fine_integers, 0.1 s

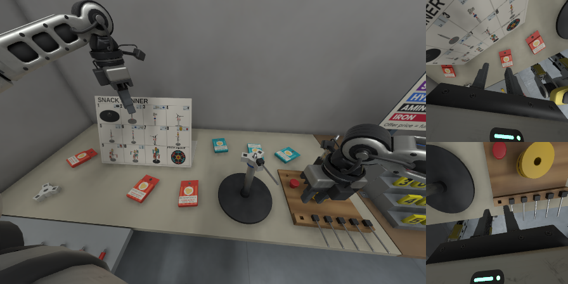R 408 -165 125, 2 2 -100, 32 -95 -1, 29. L 419 420 302, 0 0 -100, -50 -87 0, 36. Base. Head 20 40. Camera 120 29 506, 72 26 -64, 34 -94 0
40838,-16505,12462,-30888,-5050,-358,2885,41939,42049,30177,30341,-8118,-62,3585,0,0,0,3477,6996

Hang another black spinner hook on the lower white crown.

40807,-19730,8759,-31071,-4114,-512,2885,41924,42044,30184,30349,-8120,-66,3585,8,5,1,3468,6991
